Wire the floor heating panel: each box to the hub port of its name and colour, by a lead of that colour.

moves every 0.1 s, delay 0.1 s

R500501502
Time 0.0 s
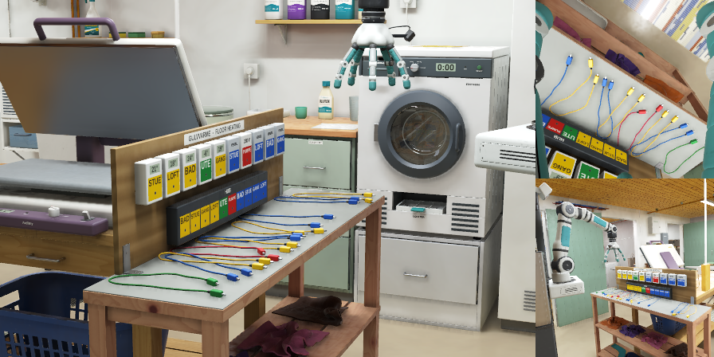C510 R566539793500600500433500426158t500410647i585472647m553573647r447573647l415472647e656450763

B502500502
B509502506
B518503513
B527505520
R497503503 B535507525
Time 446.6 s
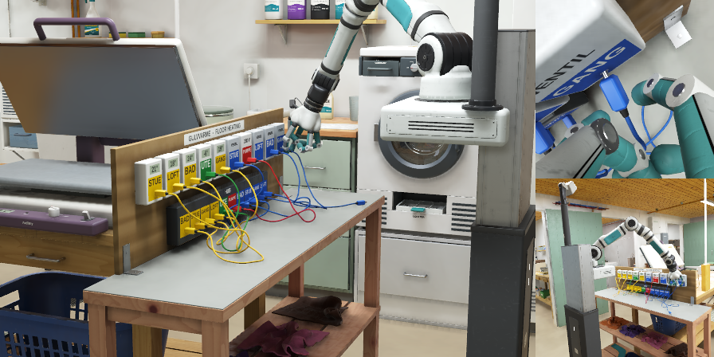C510 R519600915459590518583544466039t500528601i521494647m516522608r484522608l480494646e576472840

hold
Ri492503500l508502500
Ri492503499
Ri490503498l509503499
Ri489503496l511504496
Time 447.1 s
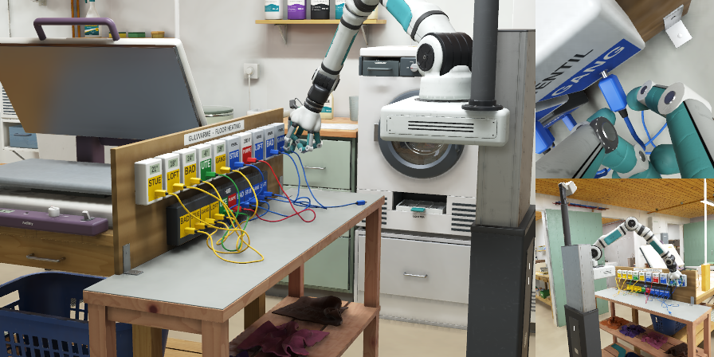C510 R519600915459590517583544466039t500528600i514496647m516522608r484522608l486495647e576472840

Ri489503496l512504495
Ri488502496l512504494
Ri487500495l513504493
Ri484499492l514504491
Ri482499489l516504489
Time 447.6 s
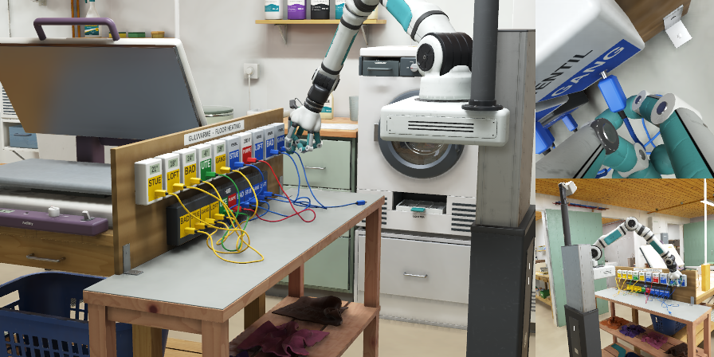C510 R519600915459590517583544466039t500528600i508499646m516522608r484522608l491498646e576472840

Ri481497489
Ri481496488
hold
hold
R500498501
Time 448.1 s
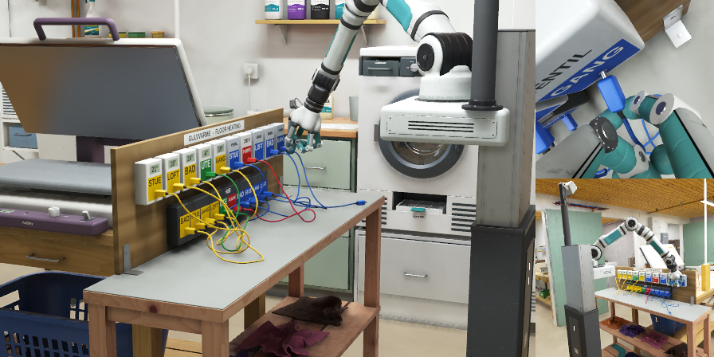C510 R519600915459590517583544466039t500528600i507499646m516522608r484522608l491497646e576473840

R500496504
R499496505
R498496505
R496497505
R494497504
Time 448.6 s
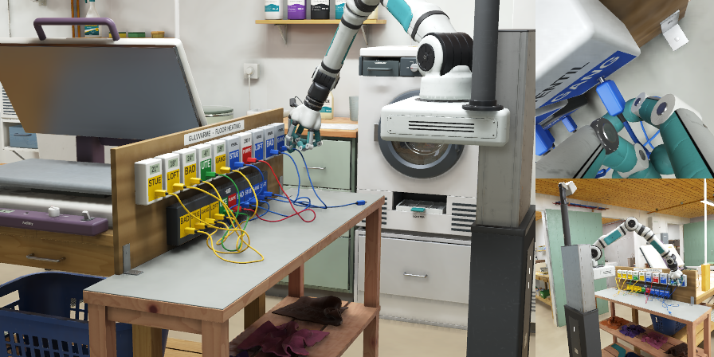C510 R519598917459590517583544466039t500528600i507501644m516522608r484522608l491501645e577473840

R492498503
R492498503
R492498503
R491497503
Ri490493496l516492494
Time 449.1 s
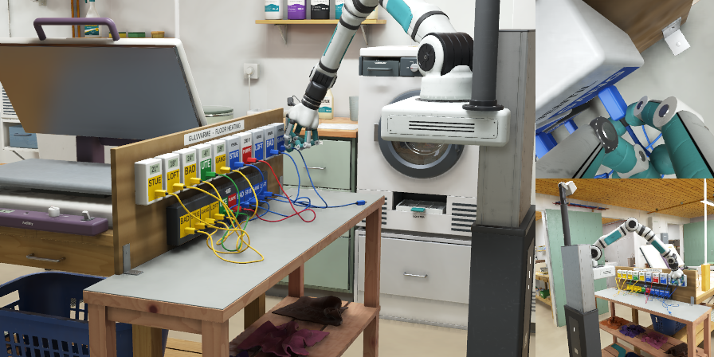C510 R517598918460590516583544466039t500528601i506505643m516522608r484522608l490505644e576474841

R493498502i487491493l517492493
Ri484492491l517492492
Ri482493489l519493489
Ri481493488l520493489
R498499501
R501499500
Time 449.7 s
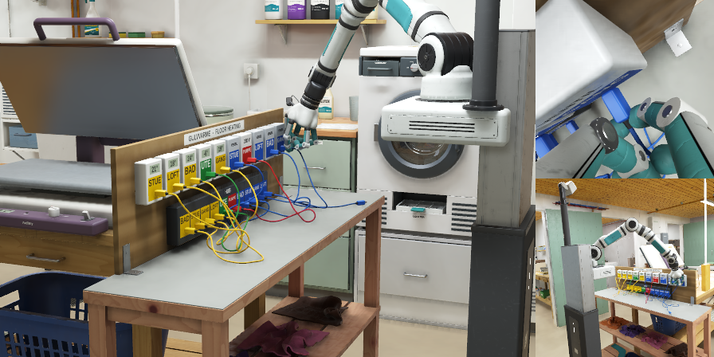C510 R516598918460590516583544466039t500528600i507507643m516522608r484522608l492507643e575474841

R504500499
R505500498
R504500499
hold
hold
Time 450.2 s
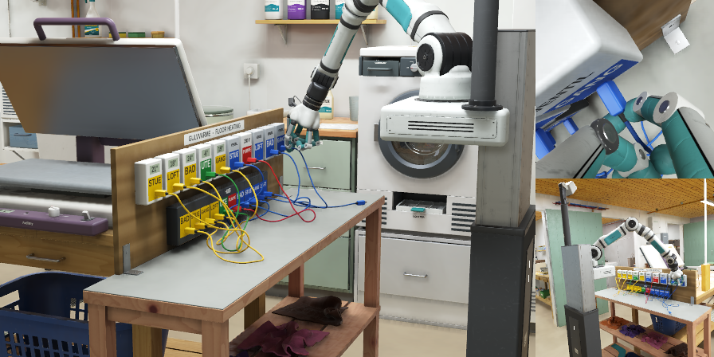C510 R518598918459590517583544466039t500528601i508501644m516522608r484522608l492501645e576473840

hold
Ri508498501l492498501
R501499499
Ri508498500l492497501
Ri508498500l492497500
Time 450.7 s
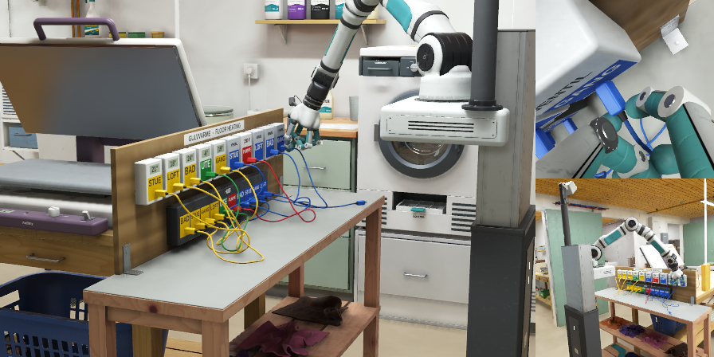C510 R518598918459590517583544466039t500528600i513499644m516522608r484522608l486500645e577473840

Ri508496501l493496500
Ri505496502l496496500
Ri502497502l499497501
hold
Ri499499501l501499501
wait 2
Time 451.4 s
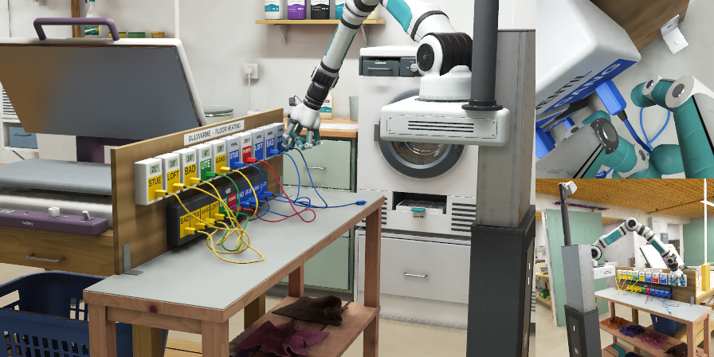C510 R518598918459590517583544466039t500528600i520494646m516522608r484522608l480494646e577473840

R502493497
R504485493
R504479487498500501500
R502479479496500502500
R496484472494500504500
